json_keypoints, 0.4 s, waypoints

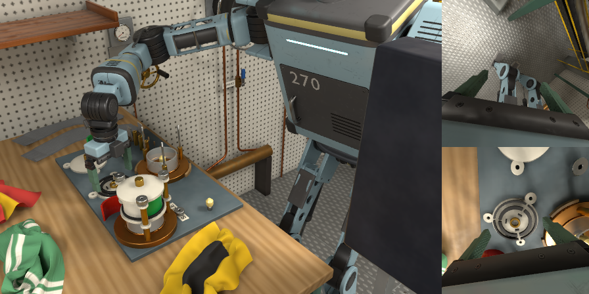R 552 -344 853, 0 0 -100, -97 -24 0, 110. L 154 221 708, 8 -29 -95, 37 -88 30, 110. Base. Camera 976 542 1487, -59 -63 -51, -72 69 -3
{"right": {"points": [551.2, -344.2, 972.7, 614.8, -328.7, 853.0, 488.7, -360.2, 852.5]}, "left": {"points": [143.5, 256.5, 822.5, 177.6, 164.4, 727.8, 129.4, 278.5, 688.6]}, "base": [0.0, 0.0, 0.000]}

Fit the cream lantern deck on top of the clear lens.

{"right": {"points": [551.3, -346.0, 950.8, 615.1, -330.5, 831.2, 489.0, -362.1, 830.4]}, "left": {"points": [143.3, 256.4, 822.3, 177.4, 164.2, 727.6, 129.2, 278.4, 688.3]}, "base": [-0.2, -0.1, 0.000]}
